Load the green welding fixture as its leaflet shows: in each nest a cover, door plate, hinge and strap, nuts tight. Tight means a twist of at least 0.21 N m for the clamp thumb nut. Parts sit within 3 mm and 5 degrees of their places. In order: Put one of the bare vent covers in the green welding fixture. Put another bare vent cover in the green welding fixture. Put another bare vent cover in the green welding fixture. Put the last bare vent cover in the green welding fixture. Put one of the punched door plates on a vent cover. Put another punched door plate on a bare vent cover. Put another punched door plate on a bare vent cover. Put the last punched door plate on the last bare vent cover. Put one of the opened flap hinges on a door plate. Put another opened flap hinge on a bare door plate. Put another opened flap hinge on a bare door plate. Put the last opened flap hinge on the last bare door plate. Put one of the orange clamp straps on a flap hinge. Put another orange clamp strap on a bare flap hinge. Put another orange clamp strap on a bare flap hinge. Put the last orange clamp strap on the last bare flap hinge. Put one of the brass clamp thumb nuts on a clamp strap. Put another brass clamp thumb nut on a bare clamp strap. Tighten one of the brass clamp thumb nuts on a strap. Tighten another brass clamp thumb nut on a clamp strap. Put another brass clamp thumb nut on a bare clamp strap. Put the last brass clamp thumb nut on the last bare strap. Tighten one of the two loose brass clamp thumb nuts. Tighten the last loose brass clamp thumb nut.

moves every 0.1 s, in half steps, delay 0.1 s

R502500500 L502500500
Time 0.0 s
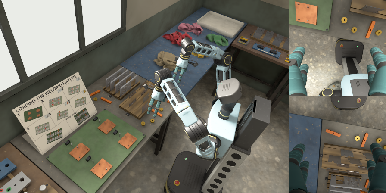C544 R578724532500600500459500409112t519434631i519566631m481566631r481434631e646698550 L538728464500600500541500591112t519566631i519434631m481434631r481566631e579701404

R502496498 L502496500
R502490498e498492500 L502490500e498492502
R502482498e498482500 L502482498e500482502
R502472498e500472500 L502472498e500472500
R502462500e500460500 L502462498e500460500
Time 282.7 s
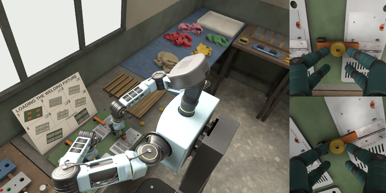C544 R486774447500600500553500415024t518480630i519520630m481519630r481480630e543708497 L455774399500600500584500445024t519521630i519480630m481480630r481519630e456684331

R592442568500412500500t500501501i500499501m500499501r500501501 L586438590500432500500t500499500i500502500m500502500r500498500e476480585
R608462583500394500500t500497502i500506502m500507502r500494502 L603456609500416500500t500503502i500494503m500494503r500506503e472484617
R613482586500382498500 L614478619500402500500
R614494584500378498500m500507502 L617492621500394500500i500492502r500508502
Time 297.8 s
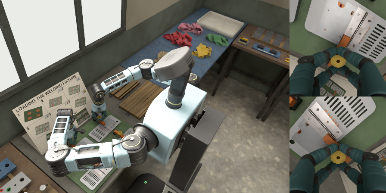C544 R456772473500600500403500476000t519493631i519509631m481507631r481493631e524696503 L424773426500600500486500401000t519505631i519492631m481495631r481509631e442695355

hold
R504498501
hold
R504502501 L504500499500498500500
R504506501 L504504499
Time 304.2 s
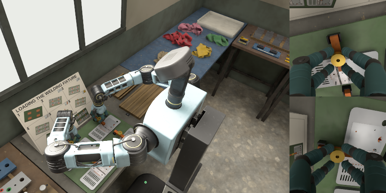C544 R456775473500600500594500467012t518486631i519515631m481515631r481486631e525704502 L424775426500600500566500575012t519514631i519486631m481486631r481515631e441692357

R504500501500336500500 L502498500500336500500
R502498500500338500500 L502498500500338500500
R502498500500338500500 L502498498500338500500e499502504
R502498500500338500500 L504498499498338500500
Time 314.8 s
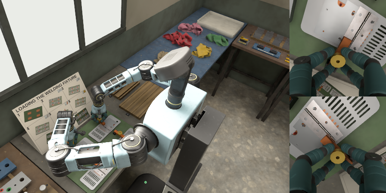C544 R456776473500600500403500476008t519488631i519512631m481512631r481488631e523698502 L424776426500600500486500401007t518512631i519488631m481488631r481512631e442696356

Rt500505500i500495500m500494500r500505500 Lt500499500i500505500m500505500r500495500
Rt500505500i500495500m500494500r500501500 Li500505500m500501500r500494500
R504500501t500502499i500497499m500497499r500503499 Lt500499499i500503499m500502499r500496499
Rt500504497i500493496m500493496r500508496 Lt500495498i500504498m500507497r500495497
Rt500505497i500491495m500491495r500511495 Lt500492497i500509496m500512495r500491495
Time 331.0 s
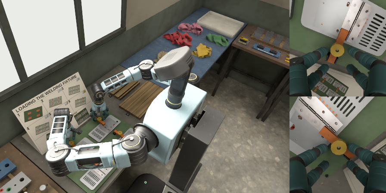C544 R456776478501600500401501485035t518474631i519526631m481525631r481475631e524697503 L420773427500600500478500402034t519525631i519475631m481475631r481525631e442696356

L495524503
L498518502
hold
hold
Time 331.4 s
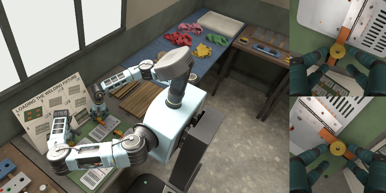C544 R455776477500600500401500485035t518474631i519526631m481525631r481475631e524697503 L419776427500600500478500402034t519525631i519475631m481475631r481525631e442698358

hold
hold
Rt500505500i500495500m500495500r500505500 Lt500494500i500505500m500505500r500495500
hold
Rt500505500m500495500r500505500 Lt500494500i500506500m500505500r500495500
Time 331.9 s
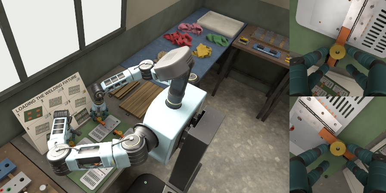C544 R455776477500600499401500485031t518477631i519523631m481523631r481477631e524697503 L419777427500600500478500402029t519522631i519477631m481477631r481523631e442698358

Rt500505500i500495500m500495500r500505500 Lt500494500i500506500m500505500r500495500
Rt500505500m500495500r500505500 Lt500499500i500501500m500505500r500495500
Rt500499500i500501500m500495500r500505500 Lm500505500r500495500
Ri500501500m500495500r500505500 Lt500500499m500505500r500495500
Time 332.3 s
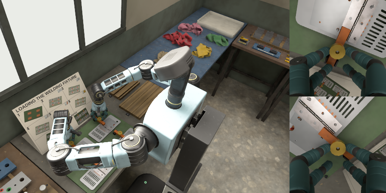C544 R455776477500600500401500485025t518481632i519521631m481517631r481483631e524697503 L419776427500600500478500402024t519520632i519479632m481483631r481517631e442698358

Rm500495500r500505500 Lm500505500r500495500
Rm500495500r500505500 Lm500505500r500495500
Rm500495500r500505500 Lm500505500r500495500
Rm500495500r500505500 Lm500505500r500495500
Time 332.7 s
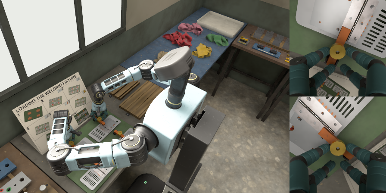C544 R455776477500600499401500485027t518479631i519522631m481511631r481488631e524697503 L419777427500600500478500402025t519520631i519479632m481488631r481511631e442698358

Rm500495500r500505500 Lm500505500r500495500
Rm500495500r500505500 Lm500505500r500495500
Rt500505498i500492497m500494497r500506497 Lt500495498i500509497m500506497r500494497
Rt500515494i500478491m500481489r500519489 Lt500486495i500523491m500518490r500482490
Rt500501500i500497500m500497499r500503499 Lt500478490i500534483m500529480r500472480
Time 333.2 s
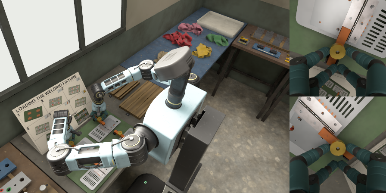C544 R455776477500600499401500485026t518480631i519521631m481507631r481493631e524697503 L419777427500600500478500402024t519520631i519479631m481493631r481507631e442698358

Rt500509497i500485495m500484492r500516492 Lt500476489i500536480m500531478r500470478
Rt500518493i500472487m500473483r500527483 Lr500470478
R504498501500508500500t500523489i500465481m500467476r500533476 L504498503500508500500m500530478
R510498500500550500500 L505498507500548500500
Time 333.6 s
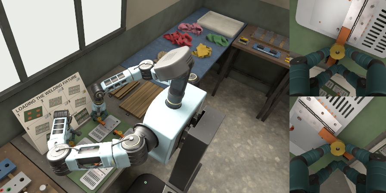C544 R455776477500600500401500485021t518482630i519519631m481505630r481495630e524697503 L419777427500600500478500402020t519518630i519481631m481495630r481505630e442698358

R518498499500598500500 L510496514500596502500
R523498496500636500500 L515496519500634502500
R526498492500656500500t501521490 L519496519500654502500
R524498488500664500500 L524498516500660500500
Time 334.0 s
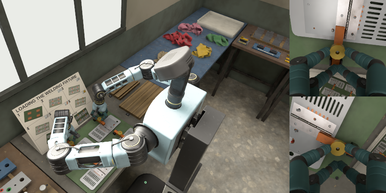C544 R457776477500600500403500523021t518482630i519519630m481505630r481495630e525698505 L420777429500600500444500417020t519518630i519481631m481495630r481505630e442698359

R523498484498666500500 L526498513500664500500e498492510
R518498479498668500500 L528498505500664500500e497488508
R512498476498668500500 L528496501500666500500
R506498475498668500500 L527496494500666502500
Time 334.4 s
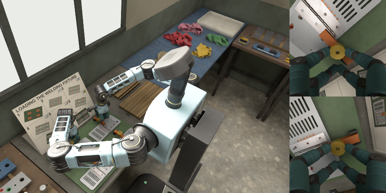C544 R460776475500600500454500589021t519482630i519519631m481505630r481495630e527699506 L423777431500600500401500488020t519518630i519481631m481495630r481505630e442697360

R502498474498668500500 L526496488500666502500
R496498475498668500500 L523498484500664502500
R492498476498668500500 L520498479498664502500
R487498482498668500500 L514498476498664502500
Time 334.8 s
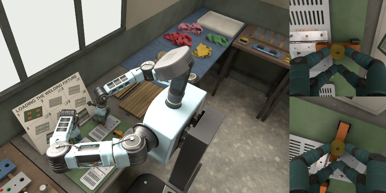C544 R460776471499600499539501592021t519482630i519519630m481505630r481495630e527701505 L427777430499600501427499568020t519518630i519481631m481495630r481505630e442695358

R482498485500668500500 L508496475498666500500
R479496490500668500500 L502496474500666500500e499484484
R479498494500668500500 L498496473500664500500
R478498500500668500500 L492496474500664500500
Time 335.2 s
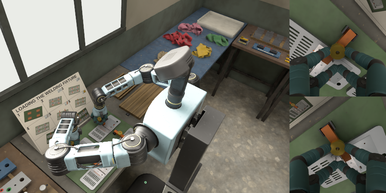C544 R457776468499600499596501528021t519482630i519518630m481505630r481495630e525703502 L428777426500600500505500600020t519518630i519481631m481495630r481505630e442694355

R479498507500664502500 L488496478500660500500
R482496509500648502500 L487496484500646500500
R486496510500628502500 L486496487500626502500
R490496512500612500500 L487496492500608502500
